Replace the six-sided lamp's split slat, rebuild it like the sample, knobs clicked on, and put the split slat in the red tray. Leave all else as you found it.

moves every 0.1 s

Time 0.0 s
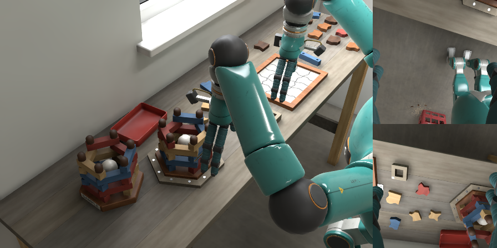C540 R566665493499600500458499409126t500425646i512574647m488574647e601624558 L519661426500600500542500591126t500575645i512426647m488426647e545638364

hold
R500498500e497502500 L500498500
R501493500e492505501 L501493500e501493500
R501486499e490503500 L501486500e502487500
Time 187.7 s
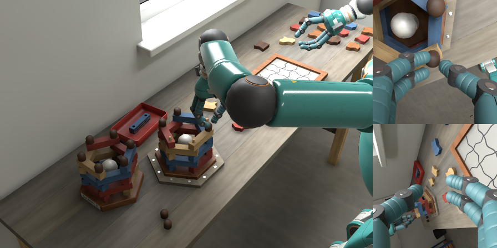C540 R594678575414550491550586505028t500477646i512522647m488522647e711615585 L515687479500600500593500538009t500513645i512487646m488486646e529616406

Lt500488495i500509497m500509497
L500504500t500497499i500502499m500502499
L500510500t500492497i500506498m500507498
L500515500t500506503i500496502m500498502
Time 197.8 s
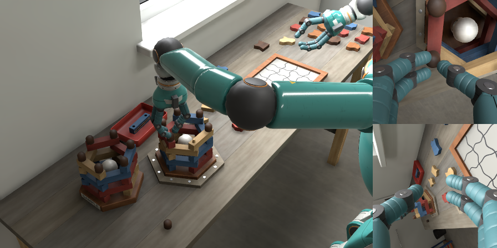C540 R594679575414550491550586505028t500477646i512522647m488522647e711615585 L489687469500600500592500538006t500511645i512488646m488489646e529618406

Lt500502500i500501500m500500501
L500504500t500507503i500497502m500496502
L500509500
L500514500t500504502i500496502
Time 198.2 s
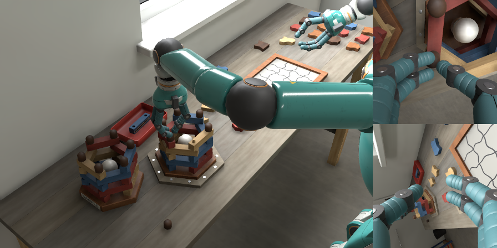C540 R594678575414550491550586505028t500477646i512522647m488522647e711615585 L489687469500600500592500538003t500512645i512491645m488492645e529618406

L501519500i500496502m500495502
L501521500499501499500i500494503
Li500492505m500492505
Lt500496499i500495504m500495504
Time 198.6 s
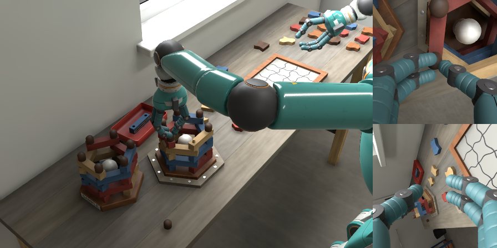C540 R595679575414550491550586505028t500477646i512522647m488522647e710615585 L488688469498600501592501538002t500513645i512494642m488494642e529618406

Lt500494498i500496503m500496503
hold
L502510500t500497498i500495503m500495503
L502495500t500503499i500491504m500491504
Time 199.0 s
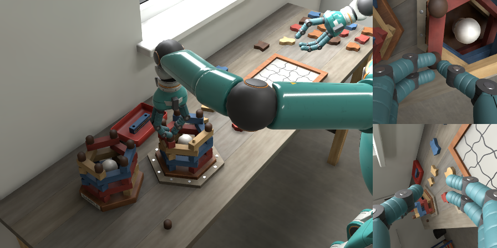C540 R594679575414550491550586505028t500477646i512522647m488522647e710615585 L489688469499600500593501538001t500510644i512492643m488493643e528618406

L501490493t500509500i500488504m500488504
L499492481t500511501i500489503m500488503
L499505465
L499522451
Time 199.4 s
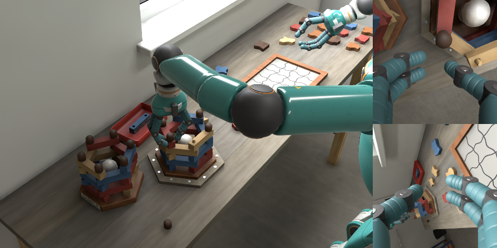C540 R594678575414550491550587505028t500477646i512522647m488522647e711615585 L489688458500600500593500538023t500521645i512481646m488480646e531617399

L498533443
L497536441i500499500
L498537442
L498539444
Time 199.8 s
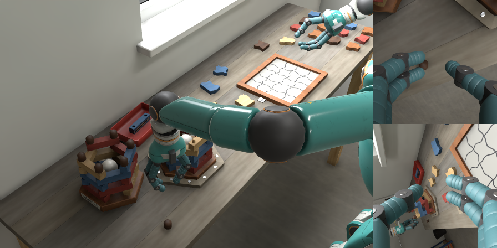C540 R594678575414550491550587505028t500477646i512522647m488522647e711615585 L488704433500600500593500538025t500522645i512480646m488480647e537617385

L499537455
L499531470
L499520485
L499508495
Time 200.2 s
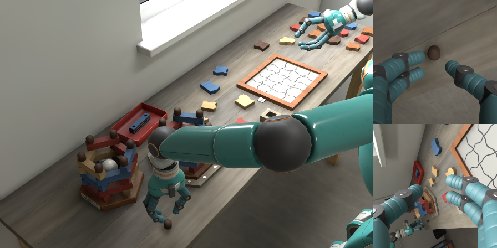C540 R594678575414550491550586505028t500477646i512522647m488522647e711615585 L487715422500600500593500538025t500522645i512480646m488480647e539619381

hold
hold
L501516501e494504508
L502530501t500498500i500502500m500502500
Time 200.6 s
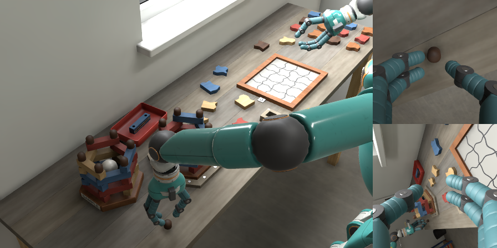C540 R594679575414550491550586505028t500477646i512522647m488522647e711615585 L488719422500600500593500538025t500522645i512480646m488480647e538620382

L501526502t500494499i500505499m500505499
L500514500t500498500i500503500m500503500
L501506500t500497500i500504500m500504500
Lt500497501i500503501m500504501
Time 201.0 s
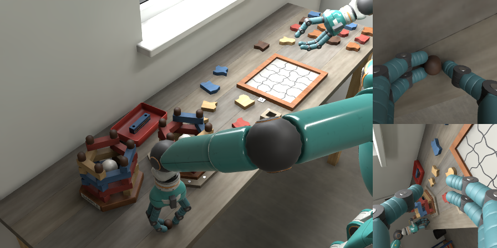C540 R594678575414550491550586505028t500477646i512522647m488522647e711615585 L488725422500600500592500538017t500518645i512484646m488484646e536623384

Li500504501
Lt500495498i500505498m500505498
Lt500481491i500515493m500516493
L500498500t500472484i500522489m500522489
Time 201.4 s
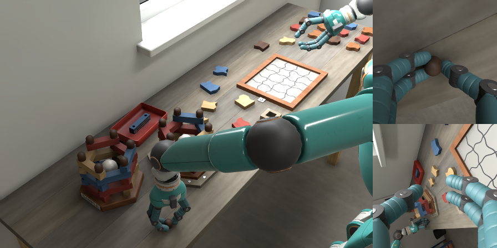C540 R594679575414550491550586505028t500477646i512522647m488522647e711615585 L488725422500600500592500538009t500514644i512487646m488488646e536623384

L500486500t500477488i500518492m500518492
L500473501t500479489
L503470509t500480490
L508472520i500517493m500517493
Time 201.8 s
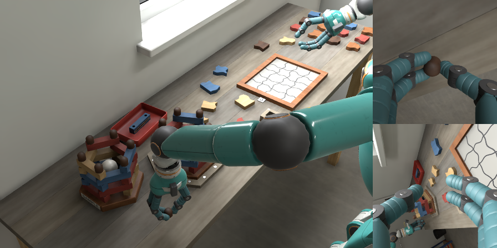C540 R594678575414550491550586505028t500477646i512522647m488522647e711615585 L489714425500600500593500538008t500513644i512487645m488488646e538619382

L513470532t500481491
L515466540
L517465544m500516493
L518466545t500482491i500516493
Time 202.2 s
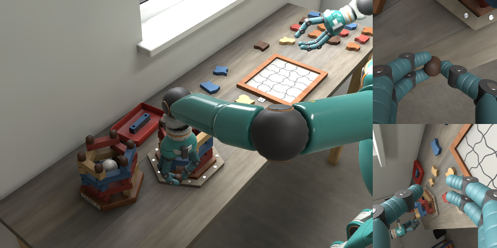C540 R594679575414550491550586505028t500477646i512522647m488522647e711615585 L496699442500600500593500538008t500513644i512488646m488488646e538616384

L518466546
L518467545t500483492i500515494m500515494
L517473542e491494523
L515481538e491496524
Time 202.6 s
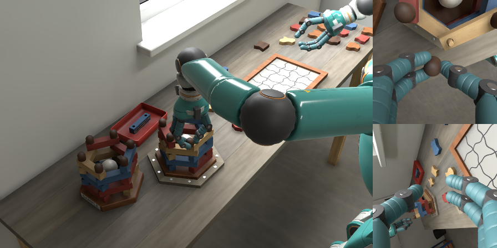C540 R594678575414550491550586505028t500477646i512522647m488522647e711615585 L503686461500600500593500538008t500513644i512487646m488488646e534614392

L510494526i500514494m500514494
L506507514
L502507505
L500503501t500484493
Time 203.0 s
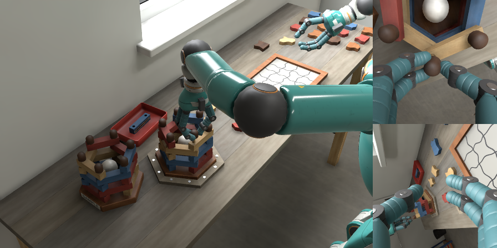C540 R594679575414550491550586505028t500477646i512522647m488522647e711615585 L505687466500600499593500538009t500513644i512487646m488488646e532615398

hold
L500500500
Lt500484493i500513495
L500502500t500485493m500513495
L499504499
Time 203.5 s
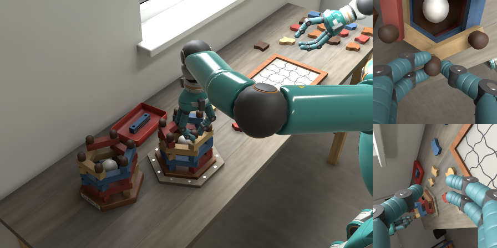C540 R594679575414550491550586505028t500477646i512522647m488522647e711615585 L505687466500600500593500538009t500513644i512487646m488488646e532615398

L499505499
L499505499
L500505500
L500506500t500486494i500512495m500512495
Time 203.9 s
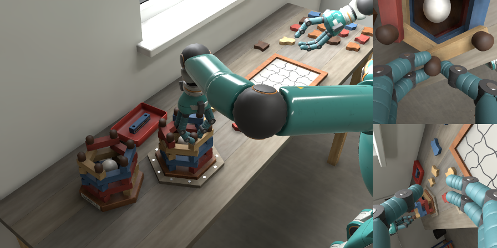C540 R594679575414550491550586505028t500477646i512522647m488522647e711615585 L505690466500600500593500538009t500513644i512487646m488488646e531616398

L500506500
L500505500
hold
hold
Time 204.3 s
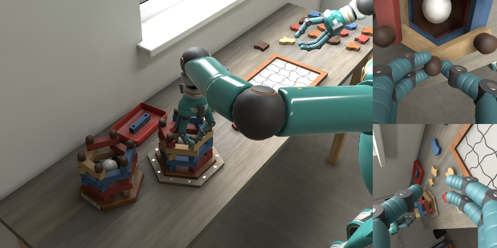C540 R594679575414550491550586505028t500477646i512522647m488522647e711615585 L505691466500600500593500538009t500513644i512487646m488488646e531616398

hold
Lt500493497i500506498m500506498
Lt500501500i500501500m500501500
Lt500501500i500499500m500499500
Lt500502500i500497500m500497500
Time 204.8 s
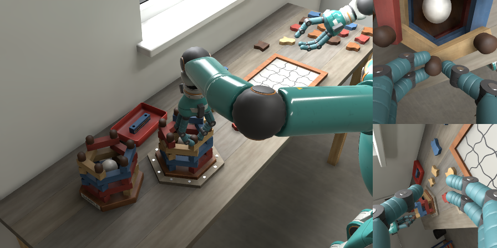C540 R594679575414550491550586505028t500477646i512522647m488522647e711615585 L505691466500600500593500538013t500516645i512486646m488486646e531616398

Lt500503500i500496500m500496500
Lt500505500i500494500m500493500
Lt500505500i500494500m500493500
Lm500496500
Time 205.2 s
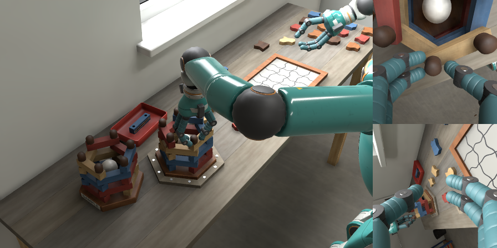C540 R594679575414550491550586505028t500477646i512522647m488522647e711615585 L505691466500600500593500538024t500521645i512480646m488480646e531616398

Lm500498500
Lt500501500
L500497500t500501501
L501490500
L501487500t500496500i500504500m500505500
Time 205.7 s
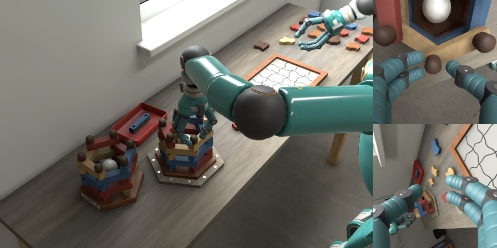C540 R594679575414550491550586505028t500477646i512522647m488522647e711615585 L505690466500600500593500538027t500523645i512479646m488479646e531616398

L500489500t500495500
L500493501i500504500
Lt500497499m500502499
Lt500488495i500509497m500509497
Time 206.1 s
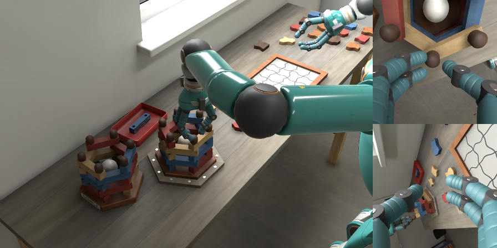C540 R594679575414550491550586505028t500477646i512522647m488522647e711615585 L505686466500600500593500538018t500518645i512483646m488483646e532615397

Lt500496499i500502499m500503499
L500500499t500487494i500510496m500511496
Lt500502503i500501502m500501502
hold
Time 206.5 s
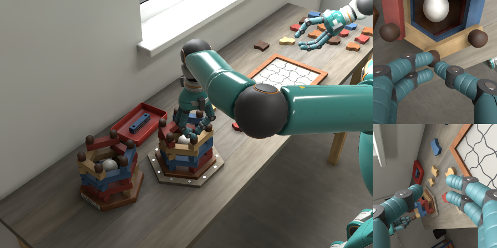C540 R594679575414550491550586505028t500477646i512522647m488522647e711615585 L505686466500600500593500538000t500507641i512490644m488492644e532615397

Lt500502502i500499501m500499501
Lt500484492i500513494m500513494
L500501500t500501501i500500501m500499501
L500506500i500497502m500496502
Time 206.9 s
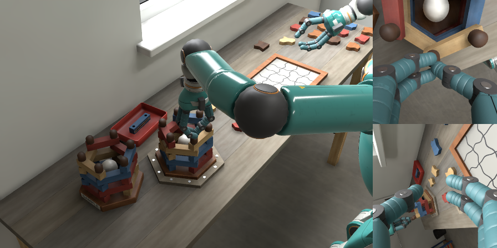C540 R594679575414550491550586505028t500477646i512522647m488522647e711615585 L505686466500600500593500538000t500504642i512494644m488495644e532615397

L500512500
L500516500
L501520500i500495502m500495502
L501520500i500493504m500493504
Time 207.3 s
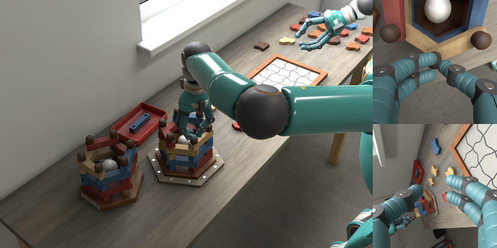C540 R595679575414550491550587505028t500477646i512522647m488522647e711615585 L505688466499600500592501538001t500512646i512494642m488494642e532616397

Li500491506m500491506
Lt500496498i500493504m500493504
Lt500494497i500496503m500495503
L502516500t500495498
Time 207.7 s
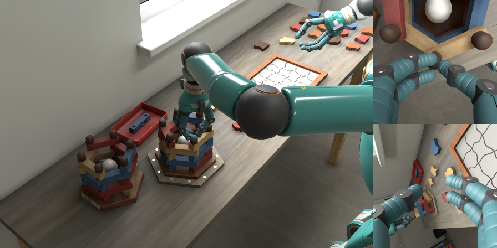C540 R595679575414550491550586505028t500477646i512522647m488522647e710615585 L505688466499600500592501538000t500511645i512494642m488494642e532616397

L502502501500500498500t500499499i500493504m500493504
L503487501t500504501i500491505m500491505
L507469505t500517501i500482504m500481504
L514457511t500523501i500478502m500478502
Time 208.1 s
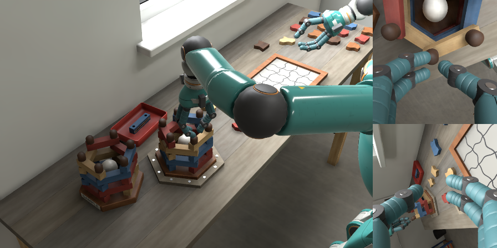C540 R594679575414550491550586505028t500477646i512522647m488522647e711615585 L506682467500600500593500538014t500516645i512484646m488484646e532614397

L528465519e500487510
L538478528e497490518
L543488532e495494522
L542493531e495496524
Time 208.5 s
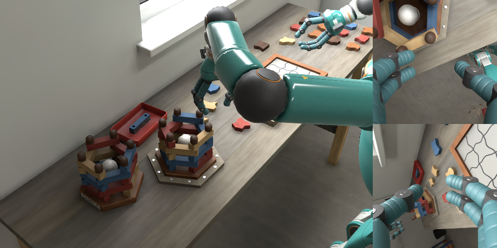C540 R594678575414550491550587505028t500477646i512522647m488522647e711615585 L521670478500600500593500538049t500534645i512467647m488468647e531610403

L534497524
L523498516
L511501508
L503501503
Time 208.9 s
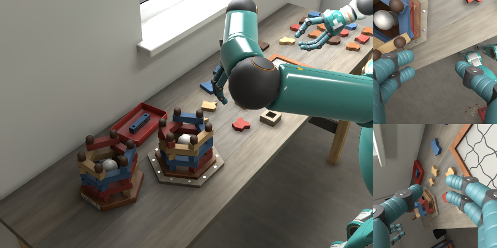C540 R594679575414550491550586505028t500477646i512522647m488522647e711615585 L531669485500600500593500538050t500534645i512467647m488467647e530609410

hold
hold
hold
hold
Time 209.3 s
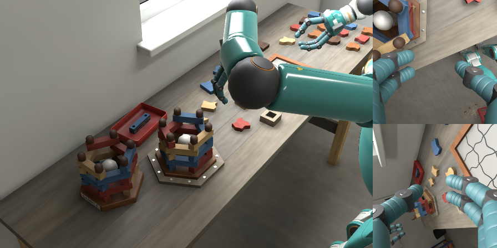C540 R594678575414550491550586505028t500477646i512522647m488522647e711615585 L532669485500600500593500538050t500534645i512467647m488467647e530609410

hold
hold
hold
hold
